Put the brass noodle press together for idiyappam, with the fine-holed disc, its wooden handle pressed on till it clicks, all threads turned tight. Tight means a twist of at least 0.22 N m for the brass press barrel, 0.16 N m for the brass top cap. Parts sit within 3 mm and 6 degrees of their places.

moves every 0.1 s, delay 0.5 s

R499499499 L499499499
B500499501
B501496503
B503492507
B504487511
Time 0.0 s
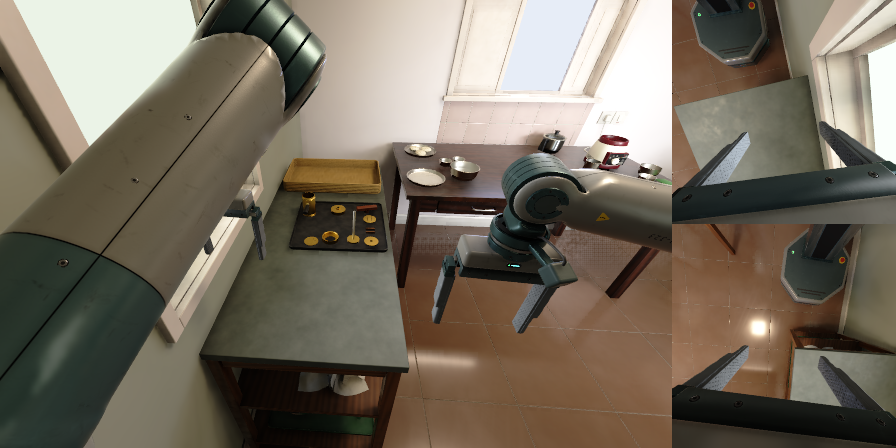C535 R568612327500600500401500513128e645555295 L443621383500600500401500513128e488509325 E508535

B505483514
B507479517
B508475521
B510471524
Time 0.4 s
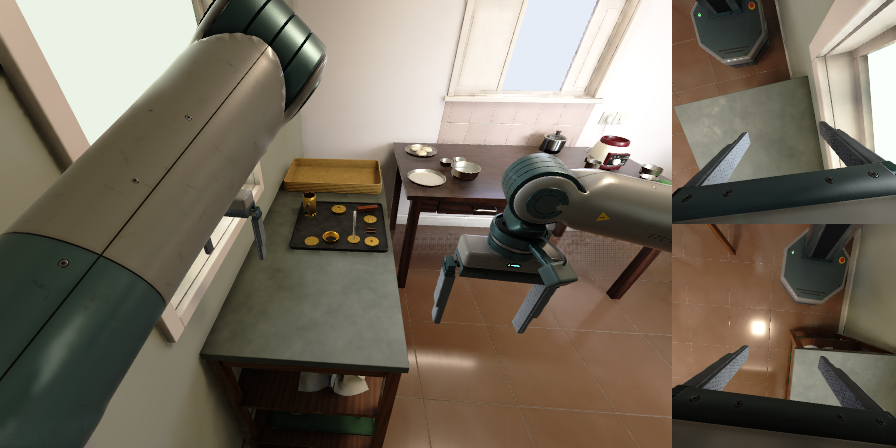C535 R568612328500600500401500513128e646555295 L443621383500600500401500513128e488509326 E508535

B511467528
B512464531
B513460534
B515456536
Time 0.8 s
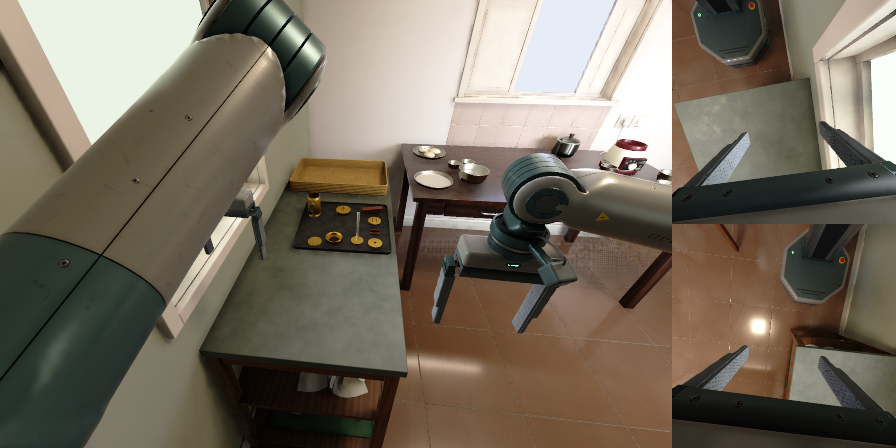C535 R568612328500600500401500513128e646555295 L443621383500600500401500513128e488509326 E508535

B517452540
B517450543
B518447545
B520444547
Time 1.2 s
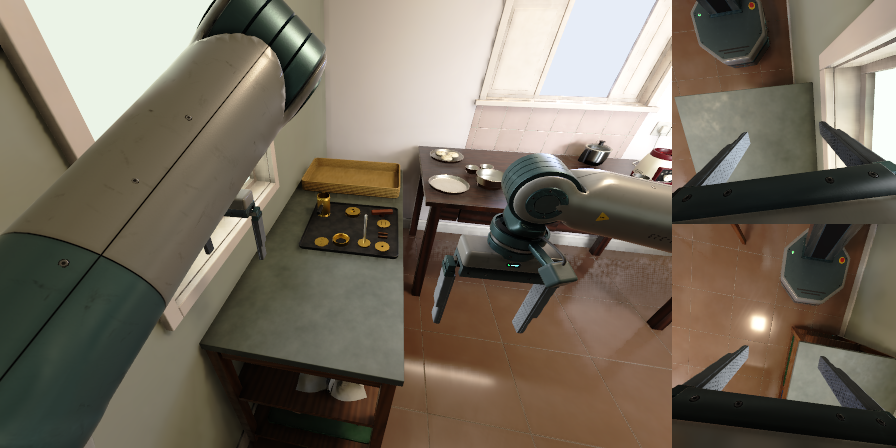C535 R568612328500600500401500513128e646555295 L443621383500600500401500513128e488509325 E508535

B521440550
B522438553
B523436555
B524434556
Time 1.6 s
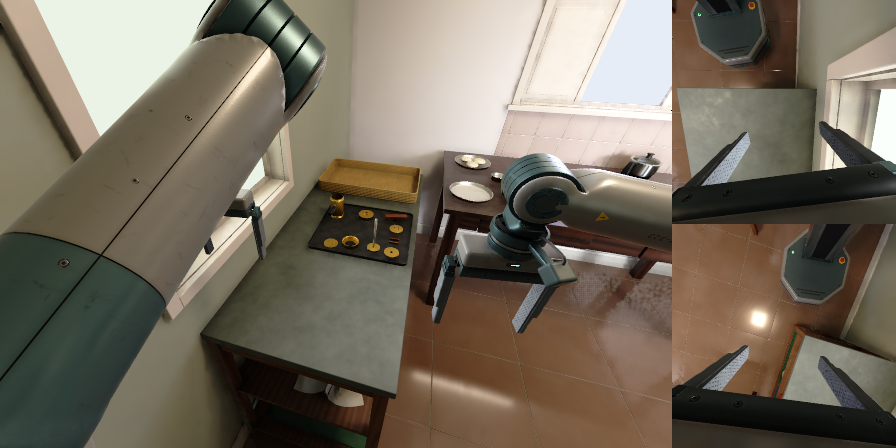C535 R568612328500600500401500513128e645555295 L443621383500600500401500513128e488509326 E508535

B524432558
B525430559
B526429561
B527427562
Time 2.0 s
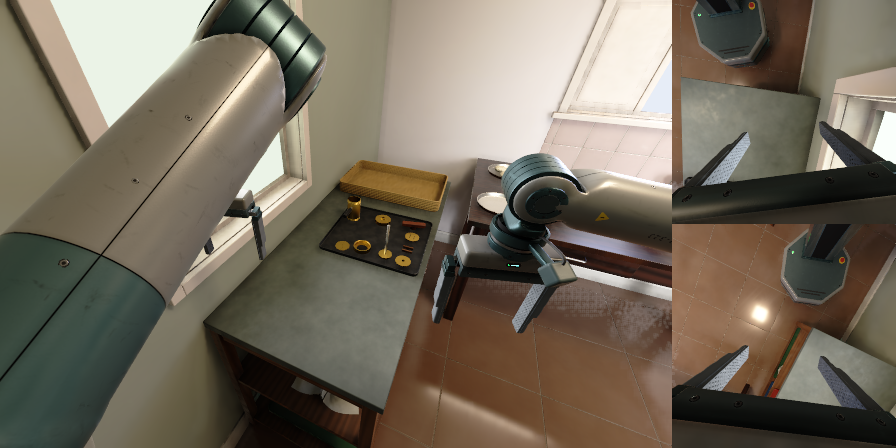C535 R568612328500600500401500513128e645555295 L443621383500600500401500513128e488509326 E508535

B527426563
B528425564
B528425564
B528424565
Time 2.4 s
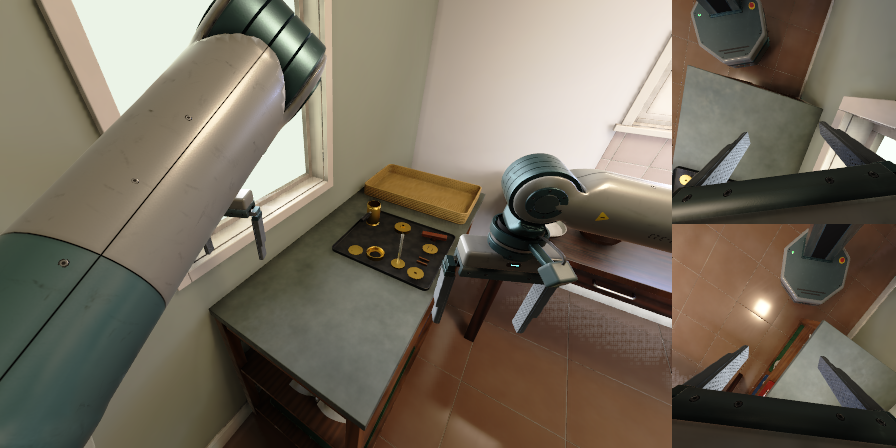C535 R568612328500600500401500513128e646555295 L443621384500600500401500513128e488509326 E508535

B528424565
B528424565
B528425564
B527425564
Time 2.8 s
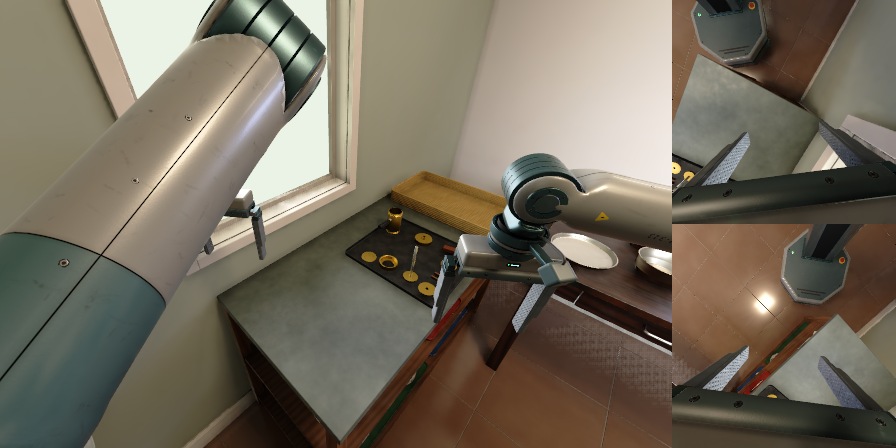C535 R568612328500600500401500513128e645555295 L443621384500600500401500513128e487509326 E508535

B527425563
B527426562
B527428561
B526429561
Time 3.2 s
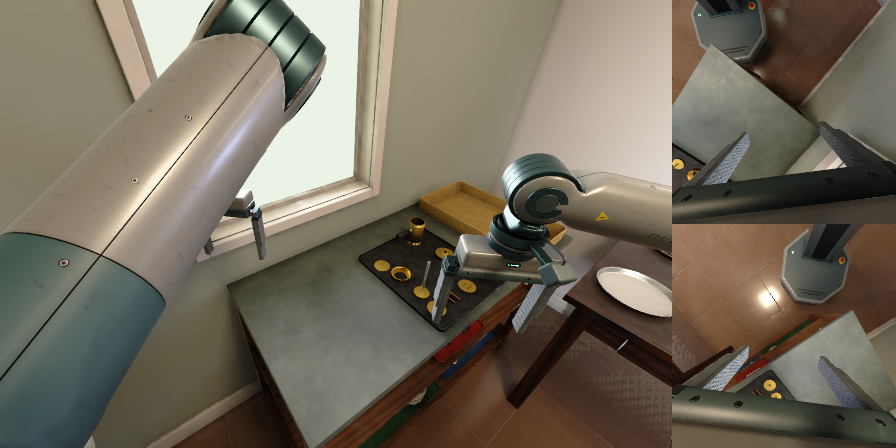C535 R568612328500600500401500513128e645555295 L443621383500600500401500513128e487509326 E508535

B525431559
B524433558
B524435556
B523436554
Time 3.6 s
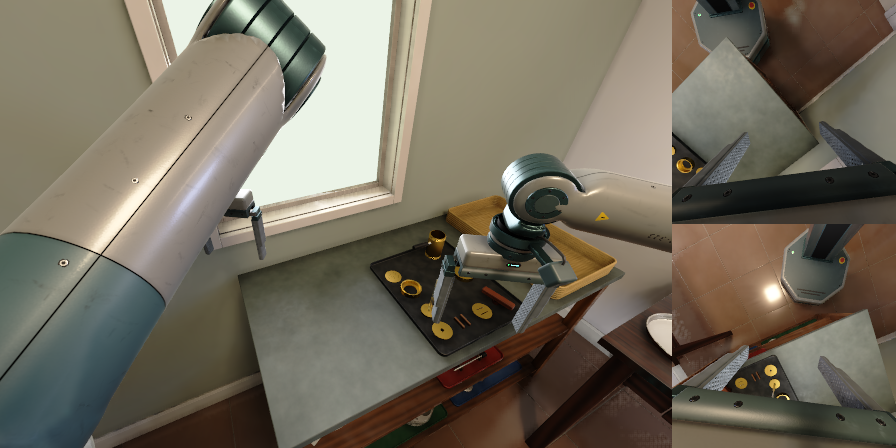C535 R568612328500600500401500513128e645555295 L443621383500600500401500513128e487509326 E508535

B521439551
B520442549
B519445547
B519447545
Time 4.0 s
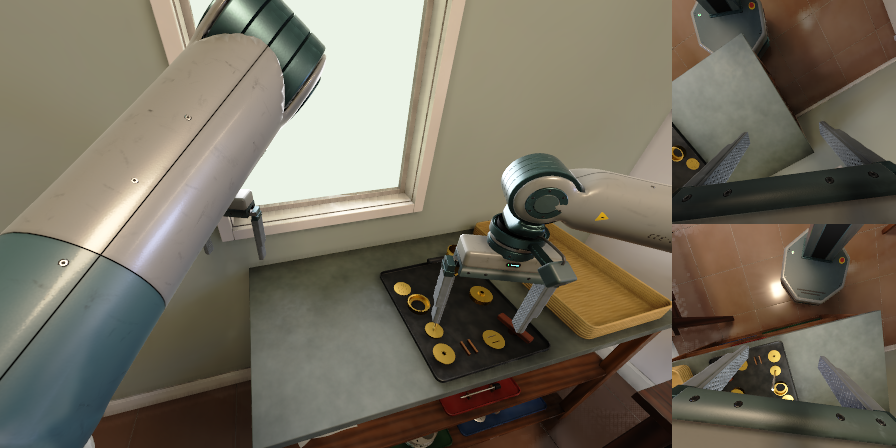C535 R568612328500600500401500513128e645555295 L443621383500600500401500513128e487509326 E508535

B517451542
B516454539
B514458536
B513461533
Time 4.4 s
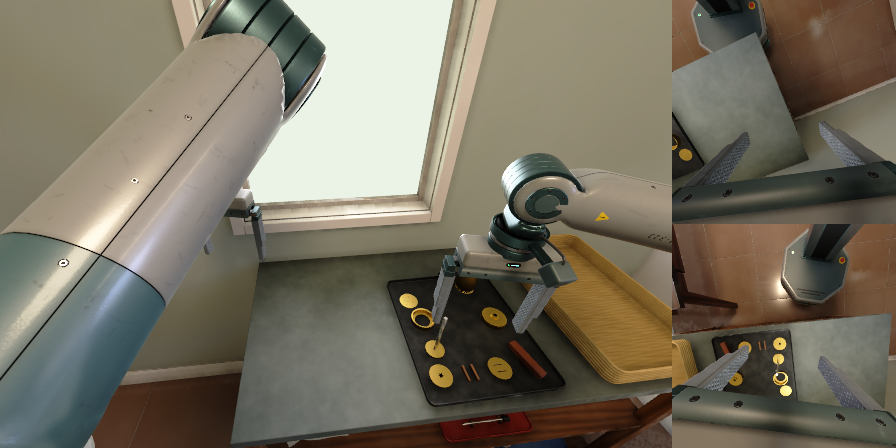C535 R568612328500600500401500513128e645555295 L443621383500600500401500513128e487509326 E508535

B512465529
B510468526
B509472523
B508476520
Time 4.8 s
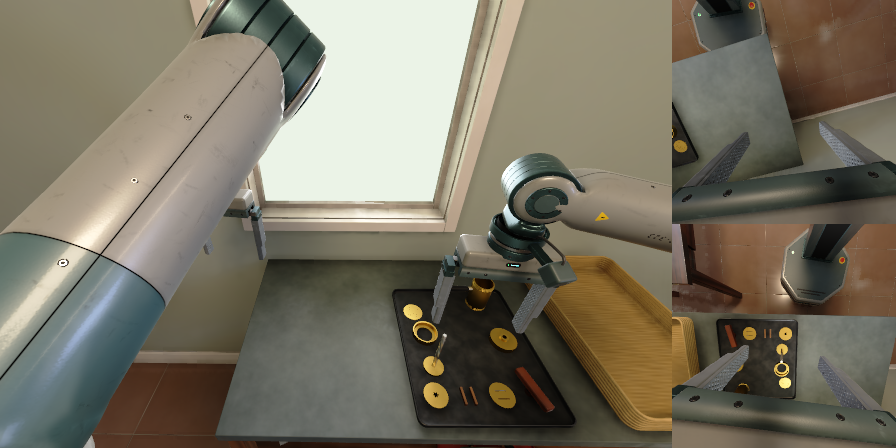C535 R568612328500600500401500513128e645555295 L443621383500600500401500513128e487509325 E508535

B507481516
B505485513
B503489510
B502493506
